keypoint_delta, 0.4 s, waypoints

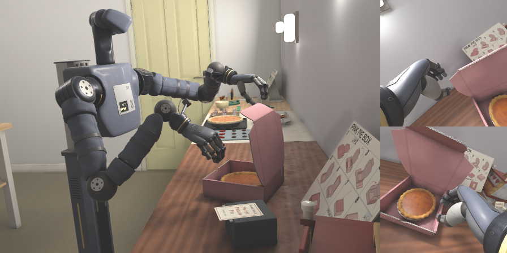R 57 350 1138, 29 94 20, 84 -15 -53, 30, tips 15 24 124, 21 69 126, 4 69 125, -12 70 122, -28 72 110. L 240 197 1321, 37 85 -39, -75 52 41, 30, tips 15 -25 124, 21 -70 125, 4 -69 125, -13 -70 121, -27 -72 109. Base. Camera 1298, -1 21 98, 100 7 0

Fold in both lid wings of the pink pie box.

R531457352550463550536465546i500500500m500500500r500500500l500500500 L604547535413483454420511464t500500500i500499500m500500500r500499500l500501500 B500500500
